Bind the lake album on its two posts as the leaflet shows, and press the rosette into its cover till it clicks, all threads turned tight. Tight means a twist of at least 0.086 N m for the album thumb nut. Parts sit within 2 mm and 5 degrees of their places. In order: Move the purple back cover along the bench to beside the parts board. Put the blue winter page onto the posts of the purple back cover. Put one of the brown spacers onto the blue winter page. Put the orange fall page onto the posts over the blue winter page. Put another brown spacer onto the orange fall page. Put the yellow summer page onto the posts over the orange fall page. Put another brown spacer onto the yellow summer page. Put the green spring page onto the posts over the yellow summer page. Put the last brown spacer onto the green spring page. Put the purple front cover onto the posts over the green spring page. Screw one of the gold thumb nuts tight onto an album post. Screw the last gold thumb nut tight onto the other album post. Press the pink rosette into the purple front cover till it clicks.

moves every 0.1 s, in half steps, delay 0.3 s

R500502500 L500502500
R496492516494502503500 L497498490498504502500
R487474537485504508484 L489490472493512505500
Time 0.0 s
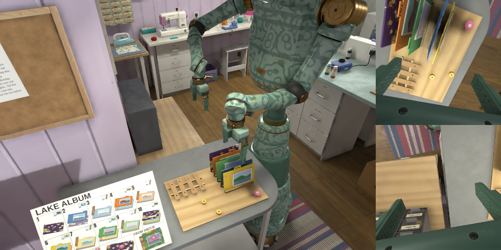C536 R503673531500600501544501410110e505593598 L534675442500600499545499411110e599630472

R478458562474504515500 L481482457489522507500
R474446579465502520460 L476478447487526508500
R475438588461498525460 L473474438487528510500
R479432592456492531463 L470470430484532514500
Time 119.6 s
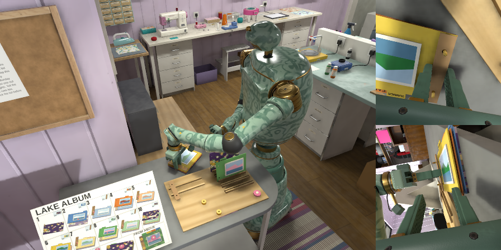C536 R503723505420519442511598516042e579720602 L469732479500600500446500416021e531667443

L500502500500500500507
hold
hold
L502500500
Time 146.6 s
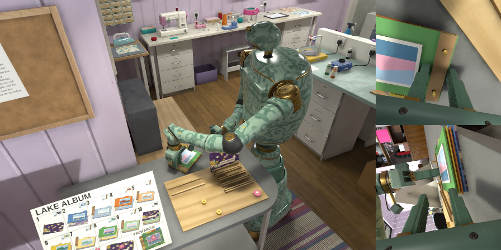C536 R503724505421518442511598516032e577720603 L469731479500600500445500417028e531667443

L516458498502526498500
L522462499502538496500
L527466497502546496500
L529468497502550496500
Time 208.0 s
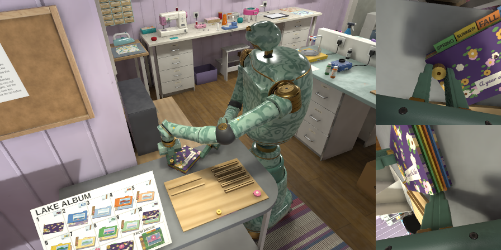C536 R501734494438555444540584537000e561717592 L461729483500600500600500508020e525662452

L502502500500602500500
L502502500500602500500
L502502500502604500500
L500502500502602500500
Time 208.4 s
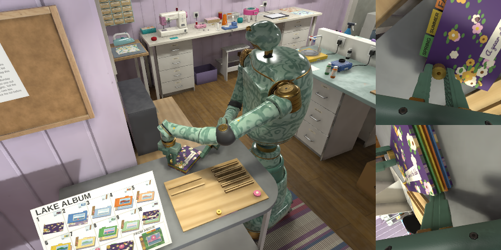C536 R501734494438554444540584537000e561716592 L461729483500600500579500438020e526663452

L500502500500602500500
L500502500500602502500
L500502500502602502500
L500502500500602500500
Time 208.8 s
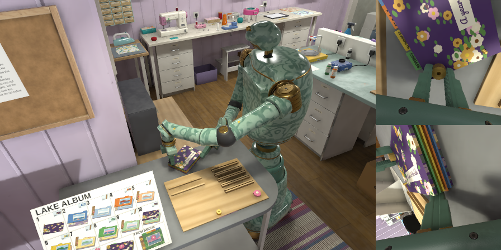C536 R501734494438555444540584537000e561717592 L461729483500600500514500401020e526665453

L502502500500602500500
L502502500500602500500
L500502500500602500500
L500502500500602500500e498498498
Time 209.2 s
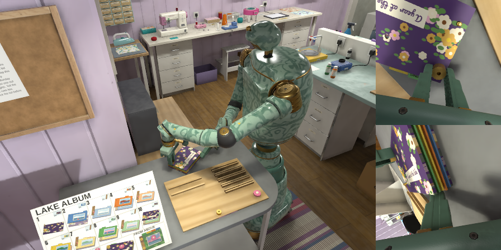C536 R501734494438555444540584537000e561717592 L461729483500600500442500418020e527667453

L500502500502602500500
L500502500502604500500
L500502500500600502500
L500502500500580502500
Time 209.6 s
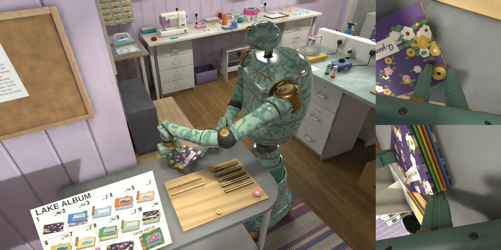C536 R501734494438555444540584537000e561717592 L462729483500600500402500481020e526668453

L500502500500560500500
L500502500502552500500
L500502500502548500500
L500502500500536502500
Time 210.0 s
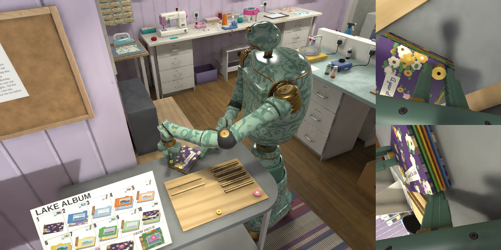C536 R501734494438554444540584537000e561717592 L462729483500600500408500540020e527669453

L500502500500524502500
L500502500500518500500
L500502500500516500500
L500502500500516500500
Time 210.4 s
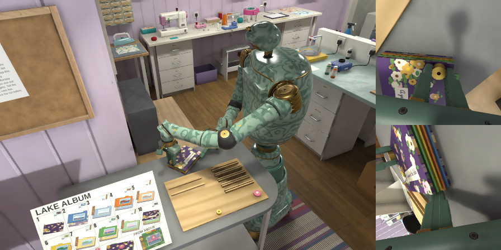C536 R501734494438554444540584537000e561717592 L462729483500600500428500569020e527670453

L500502500500518500500
L500502500500518500500
L500502500500516500500
L500502502500516500500
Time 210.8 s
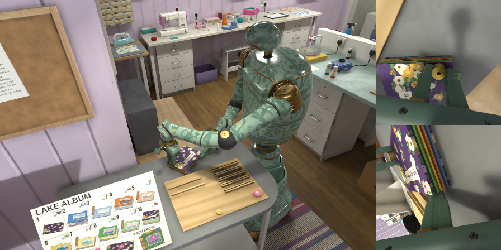C536 R501734494438554444540584537000e561717592 L461729483500600500437500578020e527670454

L502502502500518500500
L502502500500518500500
L502502500500518500500
L500502500500496500500
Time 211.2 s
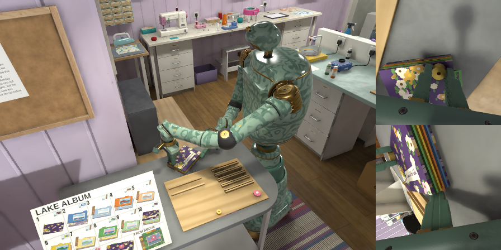C536 R501734494438555444540584537000e561717592 L461729483500600500447500585020e527670454

hold
hold
L500502500500500500500
hold
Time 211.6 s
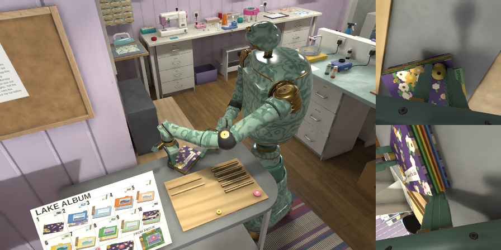C536 R501734494438555444540584537000e561717592 L461729483500600500450500587020e527670454

L502502500500504500500
L502502500500518500500
L500502500500534500500
L500502500500540500500
L502502500500538500500
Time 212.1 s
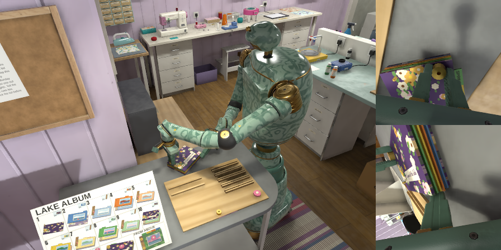C536 R501734494438555444540584537000e561717592 L461729483500600500454500589020e527670454

L502502502500524500500
hold
hold
L500502500500502500500
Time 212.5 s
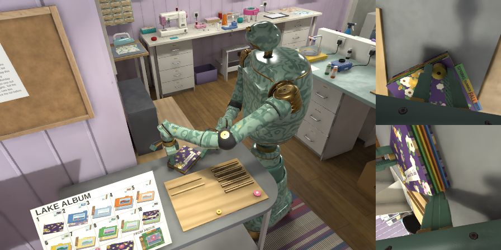C536 R501734494438555444540584537000e561717592 L462729483500600500476500597020e527671454

L500502500500516500500
L500502500500530500500
L500502500500538500500
L500502500500538500500
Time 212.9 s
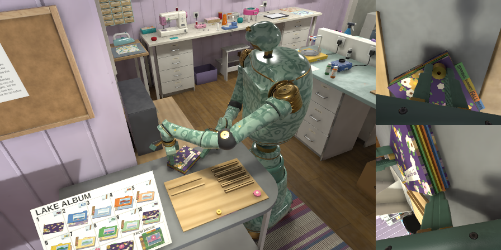C536 R501734494438555444540584537000e561717592 L461729483501600500483500599019e527671454

L500502500500526500500
hold
hold
L502502500500502500513
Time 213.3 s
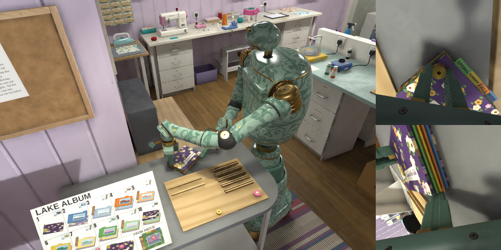C536 R501734494438555444540584537000e561717592 L461729483501600500506500600019e527671455

hold
hold
hold
L500498500500492500500
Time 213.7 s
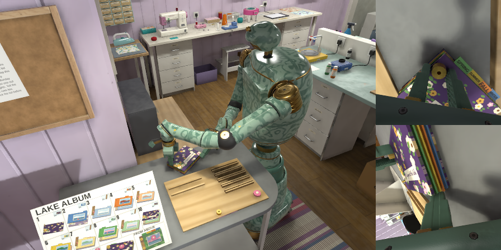C536 R501734494438555444540584537000e561717592 L461729483501600500507500600032e527671454

L502486496500454502500
L507472491500414502500
L519464474500394500500
L532464456500388498500
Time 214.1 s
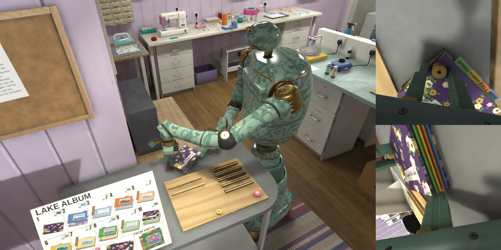C536 R501734494438555444540584537000e561717592 L462728483500600500493500600032e527671453

L547472431500390498500e534472418
L559480413500390498500
L567490401500388498500
L569498400500390498500
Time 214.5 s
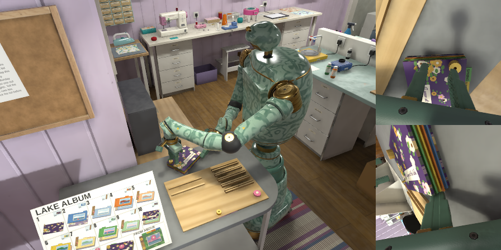C536 R501734494438555444540584537000e561717592 L468720474499600500424500565032e532666441

L571504398500388498500
L573510398500392498503
L571514398500416498500
L571516398500444498500
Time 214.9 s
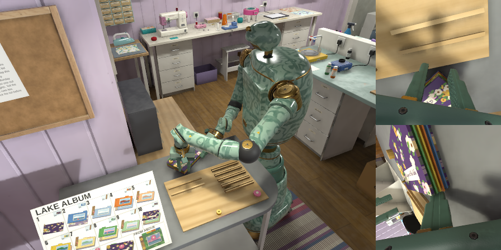C536 R501734494438555444540584537000e561717592 L482719453499600500401499488032e548662421

L571518398500480498500
L569516398500508498500
L567516401500520500500
L564516407500522500500
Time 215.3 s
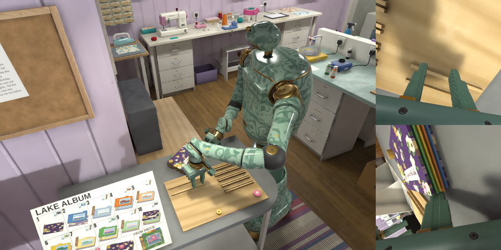C536 R501734494438555444540584537000e561717592 L498722432500600500415499448035e566658409

L556512420500520500500
L544510439500516500500
L525506465
hold
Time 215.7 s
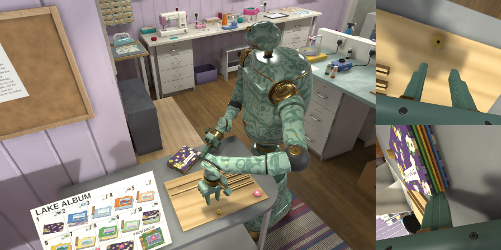C536 R501734494438555444540584537000e561717592 L511724412500600500408500461035e582654404

hold
hold
L500514502
L501526504
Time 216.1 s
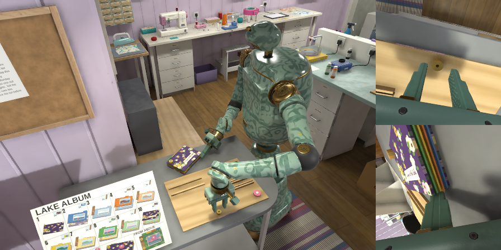C536 R501734494438555444540584537000e561717592 L515725408500600500406500465035e585652403

L501532504
L500532504
L500528502
L500522502
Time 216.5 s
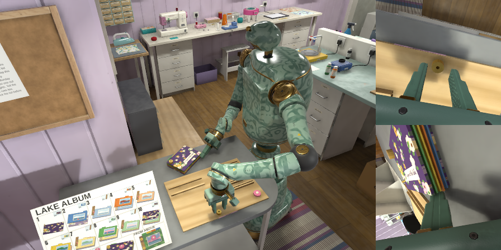C536 R501734494438555444540584537000e561717592 L515729408500600500407500464035e584654404

L502514500
L502508500
hold
hold
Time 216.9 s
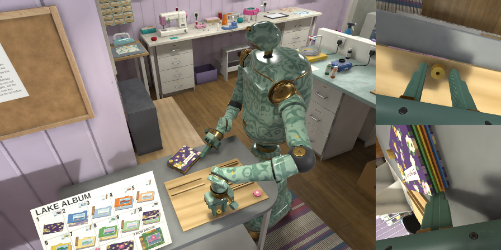C536 R501734494438555444540584537000e561717592 L514734409500600500406500465035e583656404

L500502500500500500465
hold
hold
hold
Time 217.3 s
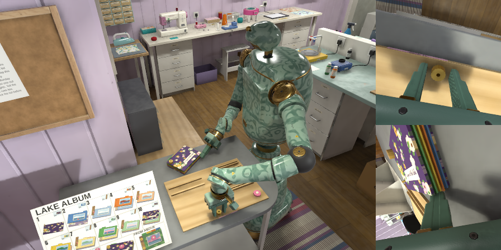C536 R501734494438555444540584537000e561717592 L515734409500600500406500465019e583656404

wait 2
L498486504
L493470509500498500500
L481462524500492498500
L467462542500488498500
L448468564500482500500
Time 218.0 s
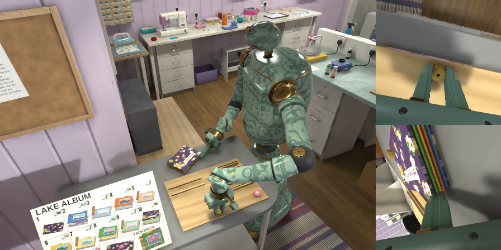C536 R501734494438555444540584537000e561717592 L514732409500600500407500464019e583655404

L434474578500476500500
L427478588500474500500
L424482591500474500500e411508537
L424488593500472500500
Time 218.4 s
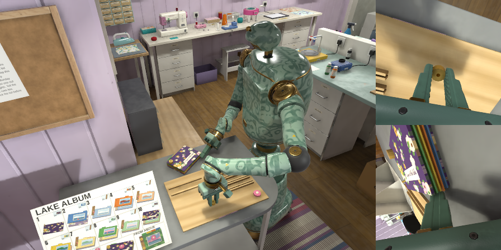C536 R501734494438554444540584537000e561717592 L505724419500600500411500454019e573657407

L422492593500472500500
L422500595500472500500
L424504593498472502500
L426508592498474502500
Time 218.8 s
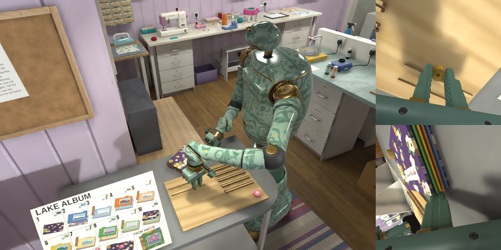C536 R501734494438555444540584537000e561717592 L489720439501600500422501437019e554660416

L429510586500474502500
L438510575500478502500
L452508559500482502500
L472504533
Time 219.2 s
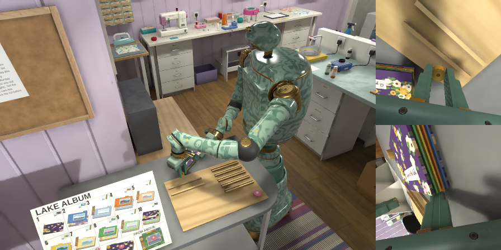C536 R501734494438555444540584537000e561717592 L472721458501600500437501423019e536661433

hold
hold
hold
hold
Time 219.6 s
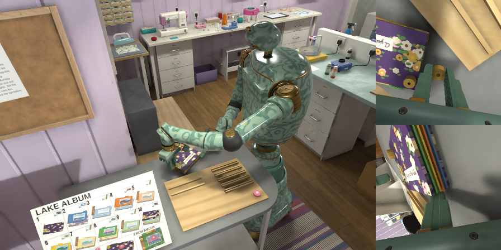C536 R501734494438555444540584537000e561717592 L463722468501600500445500416019e530661442

hold
L509504505
L521508513
L526510519
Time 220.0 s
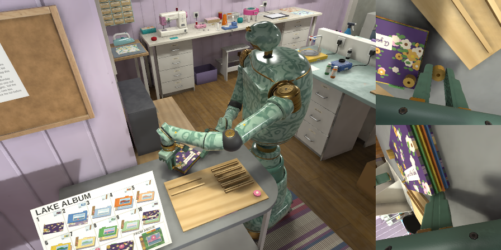C536 R501734494438555444540584537000e561717592 L463722468500600500445500417019e530662442

L528510522
L528510520
L526510517
L520510515
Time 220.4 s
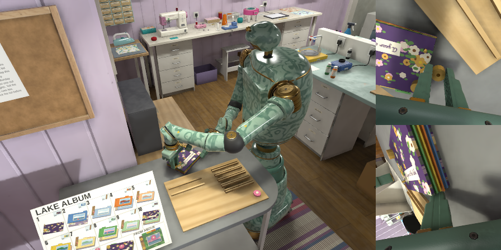C536 R501734494438555444540584537000e561717592 L468724472500600500445500417019e532663439

L513508510
L507506505
hold
hold
